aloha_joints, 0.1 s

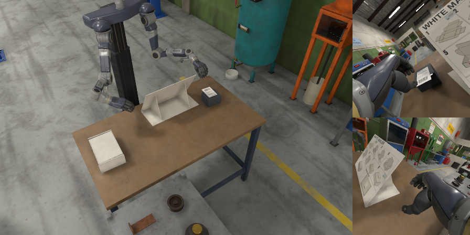R joints 48 41 -4 61 63 -95 -56, 527 -395 991, 12 46 -88, 86 40 32, 70, tips 15 5 124, 21 89 125, 4 89 125, -12 90 122, -27 90 109. L joints 4 18 20 79 54 -46 -63, 632 253 958, 58 -18 -80, -77 22 -60, 24, tips 15 -27 124, 21 -66 125, 4 -66 125, -13 -67 122, -27 -69 109. Torso joints 672. Base. Camera 1752 -1079 2186, -53 49 -69, 70 71 -4
[0.067, 0.321, 0.352, 1.383, 0.946, -0.799, -1.106, 0.25, 0.015, -0.027, 0.124, 0.021, -0.066, 0.125, 0.004, -0.066, 0.125, -0.013, -0.067, 0.122, -0.027, -0.069, 0.109, 0.835, 0.716, -0.075, 1.058, 1.097, -1.656, -0.971, 0.73, 0.015, 0.005, 0.124, 0.021, 0.089, 0.125, 0.004, 0.089, 0.125, -0.012, 0.090, 0.122, -0.027, 0.090, 0.109, 0.672, 0.000, 0.000, 0.000]

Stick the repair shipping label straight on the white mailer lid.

[0.082, 0.338, 0.354, 1.338, 1.002, -0.794, -1.182, 0.25, 0.015, -0.028, 0.125, 0.021, -0.066, 0.126, 0.004, -0.066, 0.125, -0.013, -0.067, 0.122, -0.028, -0.068, 0.109, 0.837, 0.715, -0.075, 1.061, 1.098, -1.659, -0.971, 0.73, 0.015, 0.004, 0.124, 0.021, 0.090, 0.125, 0.004, 0.090, 0.125, -0.012, 0.090, 0.122, -0.028, 0.091, 0.108, 0.672, 0.000, 0.000, 0.000]
